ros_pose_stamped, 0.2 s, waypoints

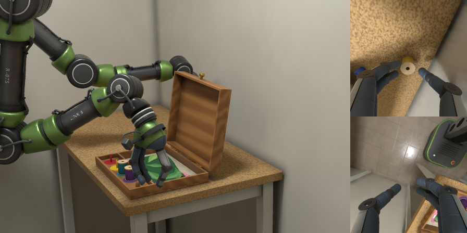R 313 -412 122, 0 0 -100, -42 91 0, 30, tips 0 -24 145, 12 23 146, -12 23 147. L 743 111 52, 3 -8 -100, 99 17 2, 39, tips 0 29 145, 12 -27 146, -12 -28 146. Base. Camera -206 -1641 674, 42 87 -28, 90 -44 -4
right_pose: {position: {x: 0.3132, y: -0.4122, z: 0.1220}, orientation: {x: -0.216, y: 0.976, z: -0.001, w: 0.002}}
right_gripper: {position: 0.0300}
right_thumb: {thumb_x: 0.0000, thumb_y: -0.0243, thumb_z: 0.1455}
right_index: {index_x: 0.0115, index_y: 0.0230, index_z: 0.1465}
right_middle: {middle_x: -0.0115, middle_y: 0.0226, middle_z: 0.1467}
left_pose: {position: {x: 0.7426, y: 0.1110, z: 0.0518}, orientation: {x: 0.644, y: 0.764, z: -0.020, w: 0.038}}
left_gripper: {position: 0.0395}
left_thumb: {thumb_x: 0.0000, thumb_y: 0.0289, thumb_z: 0.1452}
left_index: {index_x: 0.0115, index_y: -0.0275, index_z: 0.1465}
left_middle: {middle_x: -0.0115, middle_y: -0.0278, middle_z: 0.1462}
base: {forward: 0.0000, left: 0.0000, turn_left: 0.000}

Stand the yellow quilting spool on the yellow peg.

right_thumb: {thumb_x: 0.0000, thumb_y: -0.0244, thumb_z: 0.1454}
right_index: {index_x: 0.0115, index_y: 0.0232, index_z: 0.1464}
right_middle: {middle_x: -0.0115, middle_y: 0.0225, middle_z: 0.1466}
left_pose: {position: {x: 0.7432, y: 0.1100, z: 0.0381}, orientation: {x: 0.644, y: 0.764, z: -0.019, w: 0.039}}
left_gripper: {position: 0.0360}
left_thumb: {thumb_x: 0.0000, thumb_y: 0.0249, thumb_z: 0.1447}
left_index: {index_x: 0.0115, index_y: -0.0246, index_z: 0.1460}
left_middle: {middle_x: -0.0115, middle_y: -0.0254, middle_z: 0.1457}
